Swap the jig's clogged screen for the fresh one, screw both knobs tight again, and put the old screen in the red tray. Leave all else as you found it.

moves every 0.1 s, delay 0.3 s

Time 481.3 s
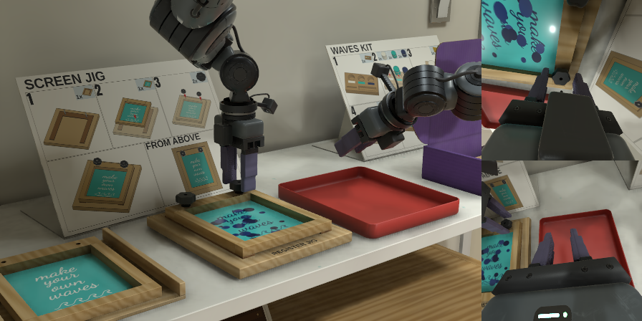C517 R549588561453562563580500560034e654519541 L497604555500600500450499586050e482519484

L500501500499524500500
R500500500 L500501499499522500500
L501501499500521499500
L500501499500523499500
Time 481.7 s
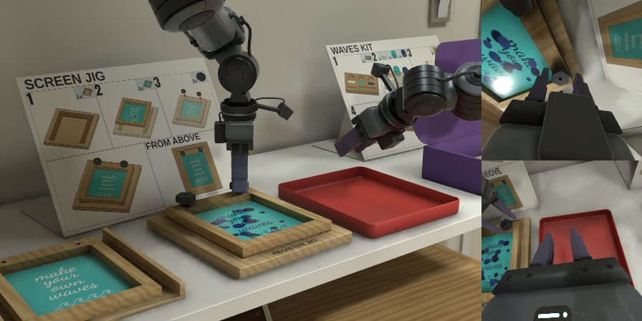C517 R549588561453562563580500560034e654519541 L497605555500600501502499600050e478510489

L500502499500527500500
L499502498499526501500
L498503497499520500500
L498503499500512500460
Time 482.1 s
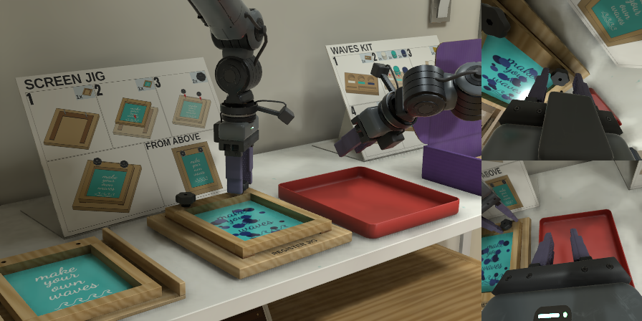C517 R549588561453562563580500560034e654519541 L498605555500600501537499593050e478495496

L498501500500505500460
L500500500500501500460
L500500500
L500501500500500500460
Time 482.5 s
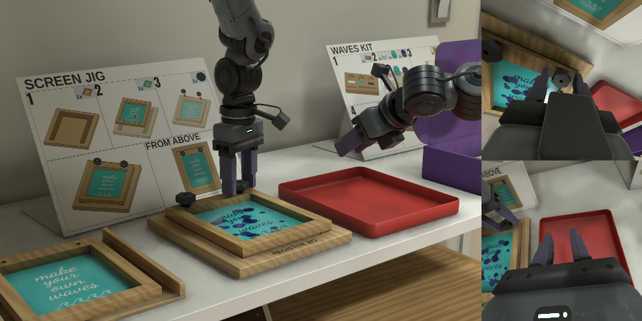C517 R549588561453562563580500560034e654519541 L497606555500600500563500577050e483484501

L500500500500500500466
hold
hold
hold
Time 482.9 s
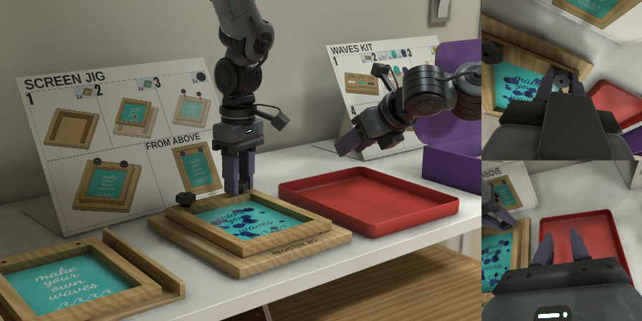C517 R549588561453562563580500560034e654519541 L497606555500600500564500577033e484484501

hold
L500500500500487500500
L500500500500472500500
L500500500500459500500
L500500500500450500500
L501500500500447500500
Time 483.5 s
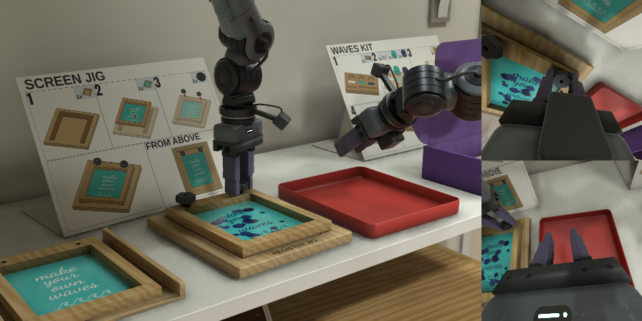C517 R549588561453562563580500560034e654519541 L497606555500600500558500582033e483484501

L501500500500446500500
L501500501500446500500
L500500501500446500500
L500500501500446500500
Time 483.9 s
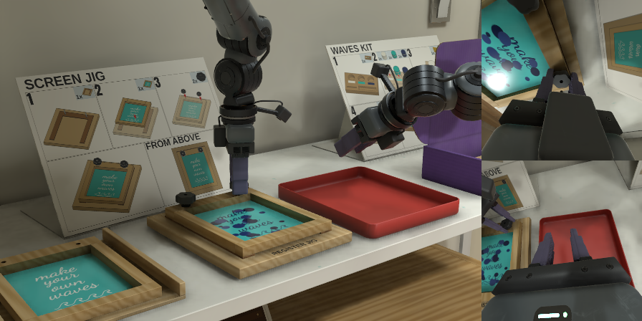C517 R549588561453562563580500560034e654519541 L497606554500600500479500598033e480490499

L500500501501446500500
L500500501501446500500
L500500501501446500500
L500500501501446500500
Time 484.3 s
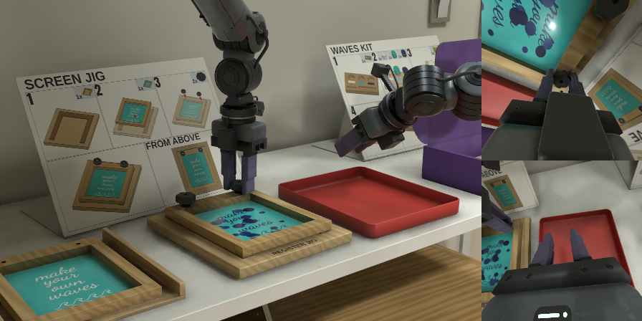C517 R549588561453562563580500560034e654519541 L497606554500600500413500549033e478496496

L500500501501446500500
L500500501501446500500
L500500501501446500500
L500500501500445500500
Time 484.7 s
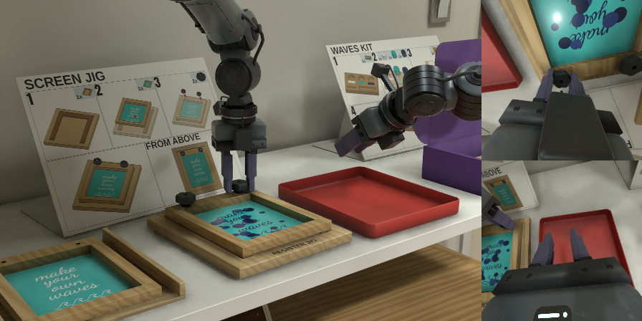C517 R549588561453562563580500560034e654519541 L497606554500600500405500468033e478502493

L500500501500445500500
L500500501500446500500
L500500501500446500500
L500500500500446500500
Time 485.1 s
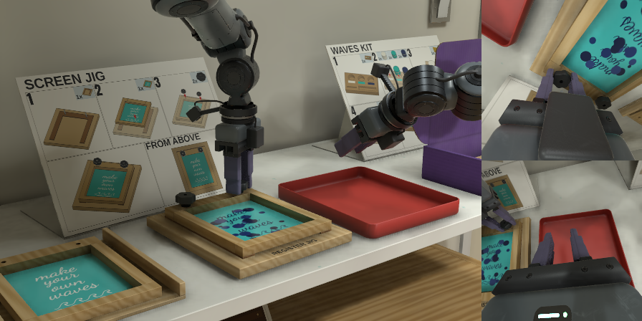C517 R549588561453562563580500560034e654519541 L497606554500600500461500408033e478507491

L500500500500446500500
L500500500500446500500
L500500500500446500500
L500500500500445500500
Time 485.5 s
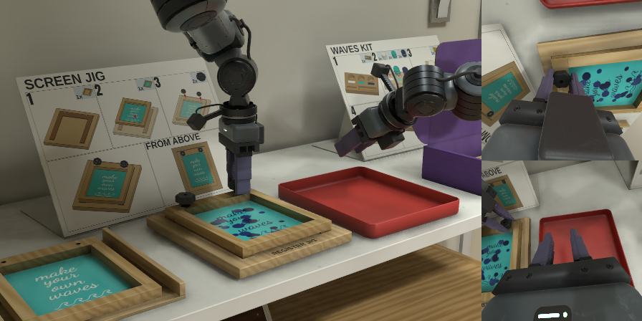C517 R549588561453562563580500560034e654519541 L497606555500600500543500410033e479512489

L501500500500445500500e503507497
L501500500500446500500
L501500500500446500500
L501500500500446500500
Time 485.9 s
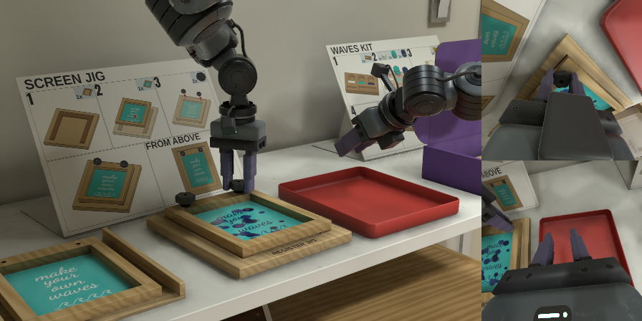C517 R549588561453562563580500560034e654519541 L497606555500600500596500472033e481516486

L501500500500446500500
L501500500500445500500
L501500500500447500500
L501500500500457500500
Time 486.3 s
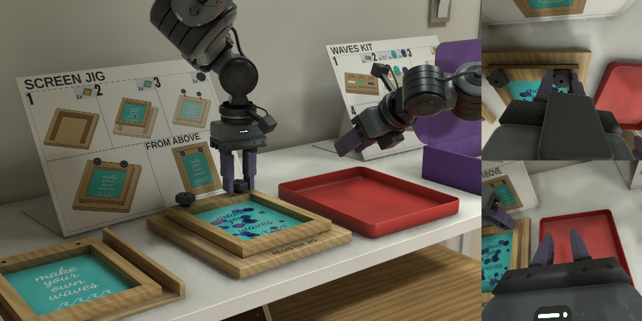C517 R549588561453562563580500560034e654519541 L497606555500600500585500553033e482519485

L501500500500468500510
L501500500500482500508
hold
hold
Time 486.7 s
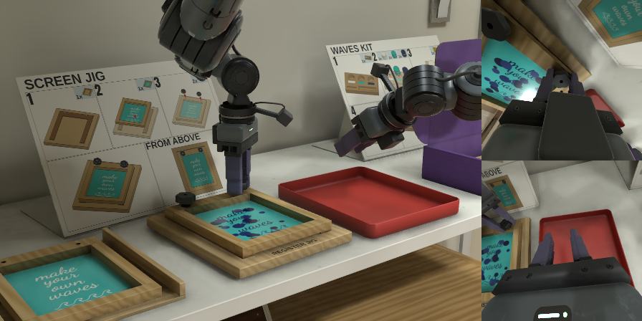C517 R549588561453562563580500560034e654519541 L497606555500600500529500596033e485524482

hold
hold
L499500500500502500500
L500500500500513500500
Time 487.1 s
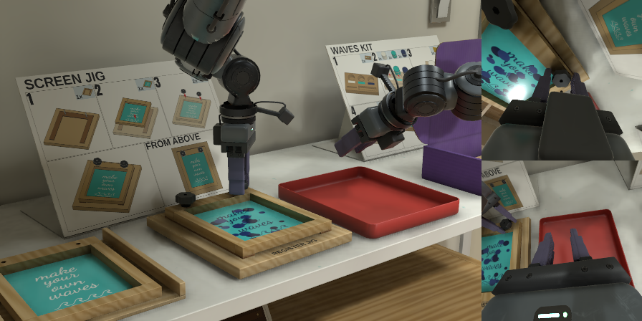C517 R549588561453562563580500560034e654519541 L497606555500600500519500598041e485525482

L500500500500526500500
L500500500500540500500
L499500500500550500500
L500500500500553500500
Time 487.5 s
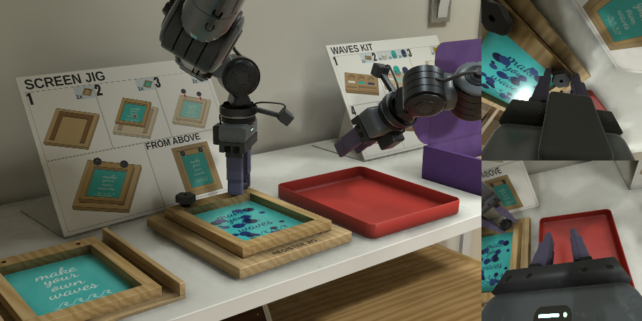C517 R549588561453562563580500560034e654519541 L497606555500600500527500596041e485524482

L500500500500554500500
L500500500500555500500
L500500500500554500500
L500500500500554500500
